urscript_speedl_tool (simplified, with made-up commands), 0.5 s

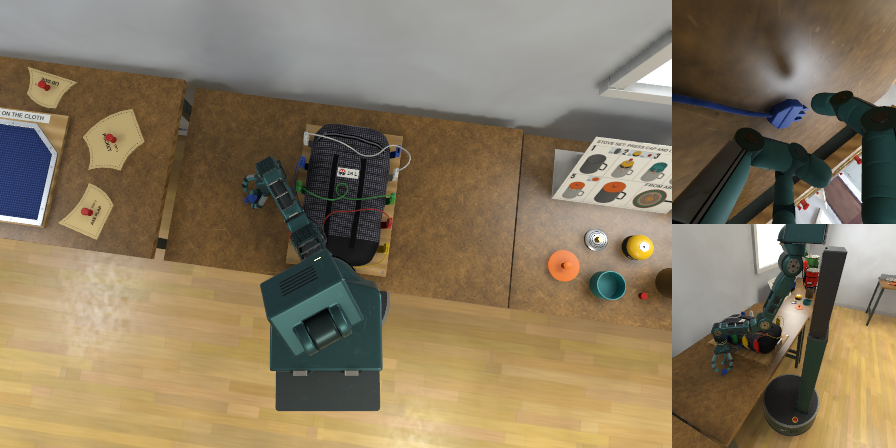R -310 1503 288, -58 77 -28, -69 -64 -34, 52, tips 0 29 106, 32 18 153, -32 19 153. Base. Camera 1524, -1 99 12, 100 1 0

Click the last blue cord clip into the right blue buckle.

speedl(in_tool([-0.001, -0.015, 0.019, 0.00, 0.00, 0.00]), a=5)
rq_move(164)
set_thumb([0.000, 0.000, 0.000])
set_index([0.000, 0.000, 0.000])
set_middle([0.000, 0.000, 0.000])
set_base([0.000, 0.000, 0.000])
